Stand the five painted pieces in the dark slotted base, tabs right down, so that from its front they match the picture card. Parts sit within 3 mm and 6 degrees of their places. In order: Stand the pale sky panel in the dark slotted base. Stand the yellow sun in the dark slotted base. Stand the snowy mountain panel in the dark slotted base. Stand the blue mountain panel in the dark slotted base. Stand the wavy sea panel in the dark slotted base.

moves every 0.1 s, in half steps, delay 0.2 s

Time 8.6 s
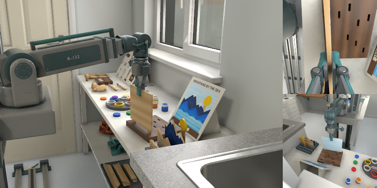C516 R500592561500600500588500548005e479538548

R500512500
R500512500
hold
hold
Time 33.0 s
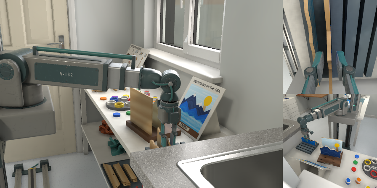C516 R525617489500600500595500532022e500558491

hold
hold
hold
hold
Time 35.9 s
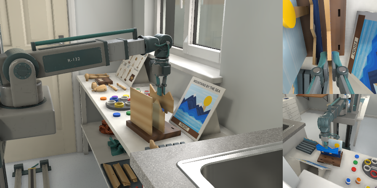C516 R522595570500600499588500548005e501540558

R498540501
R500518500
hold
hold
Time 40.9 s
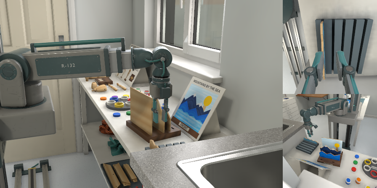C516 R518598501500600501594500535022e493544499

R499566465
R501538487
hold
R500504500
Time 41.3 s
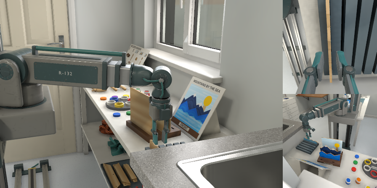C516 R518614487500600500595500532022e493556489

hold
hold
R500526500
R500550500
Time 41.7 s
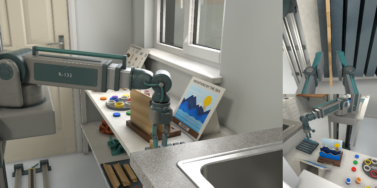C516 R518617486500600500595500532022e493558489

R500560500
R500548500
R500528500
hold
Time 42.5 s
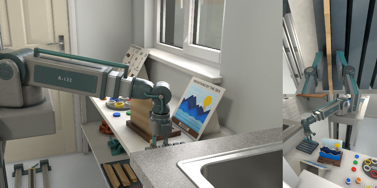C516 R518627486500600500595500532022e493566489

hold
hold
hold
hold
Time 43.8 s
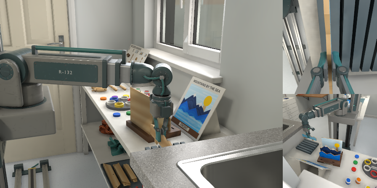C516 R519608488500600500595500532005e494551490

R546444612502492499500
R543454619502492499500
R537464625502492501500
R531470628502494499500
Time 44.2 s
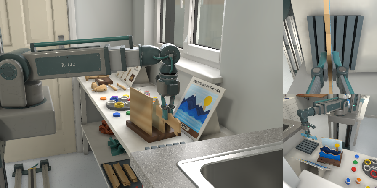C516 R526595504500600499594500535005e501540504

R524476630502494499500
R516482632502492499500
R508490632500492500500
R500496634500492500500
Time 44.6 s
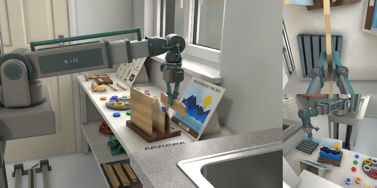C516 R532589524500600500592500539005e508535522

R493506632500492500500
R487514632502492501500
R479528627502492501500
R475544620502494499500
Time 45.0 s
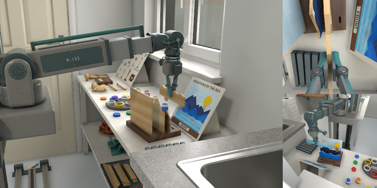C516 R533588550500600499590500544005e509534542

R478570597502494499500
R483596569
R489616538
R494622516
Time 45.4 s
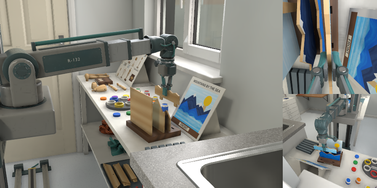C516 R529595572500600499588500548005e507540560

R499602502
R500574500
R500540500
R500518500
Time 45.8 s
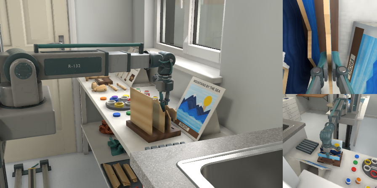C516 R527615576500600500588500548005e506557564

hold
hold
hold
hold
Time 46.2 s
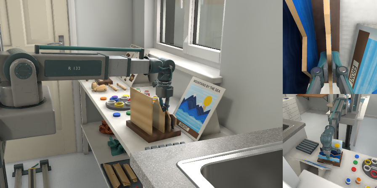C516 R528621576500600500588500548005e506562564

R499502498
R499506498
R499512498
R500514500
R500514500
R500512500
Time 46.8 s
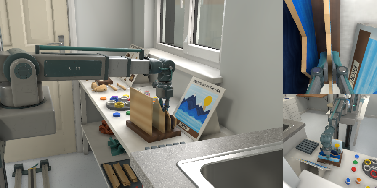C516 R528621576500600500588500548005e506562563

R500512500
R500514500
R500514500
R500512500
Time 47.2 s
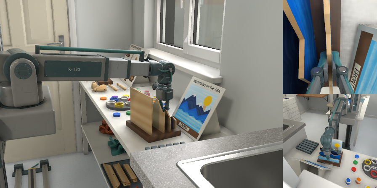C516 R528624576500600500588500548005e506564563

hold
hold
R500502500500500500510
R500502500500500500507
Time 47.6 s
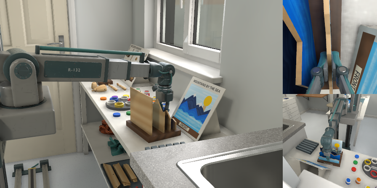C516 R528626576500600500588500548005e506566563

hold
hold
hold
hold
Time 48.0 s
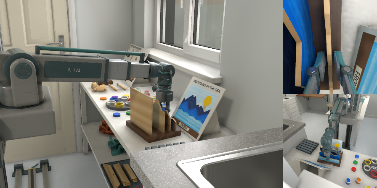C516 R528626576500600500588500548016e506566563

hold
hold
R500474500
R500446500
R500410500
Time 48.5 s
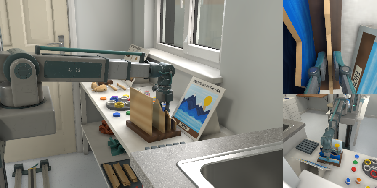C516 R528626576500600500588500548013e506566563

R500388500
R502374501
R507370504500500500535
R517374508
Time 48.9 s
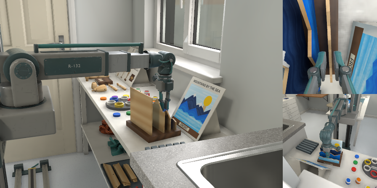C516 R528610576500600500588499548013e506555563

R524384512
R524408514
R522434513
R515464509
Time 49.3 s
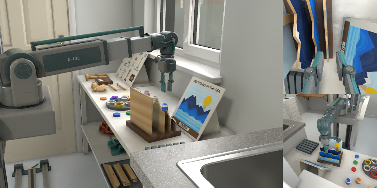C516 R530588578501600500588499548028e508536565

hold
hold
hold
hold
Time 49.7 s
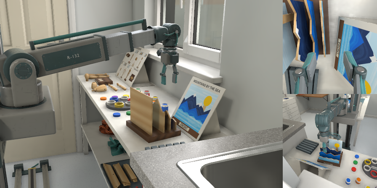C516 R533582579500600500588500548048e511529566

R500500500
hold
hold
hold
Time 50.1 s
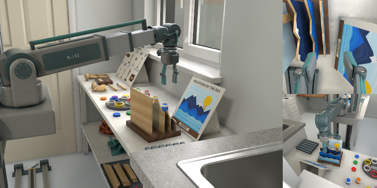C516 R533582579500600500588500548048e511529566

hold
hold
hold
hold
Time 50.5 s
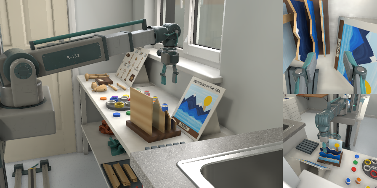C516 R533582579500600500588500548048e511529566

done
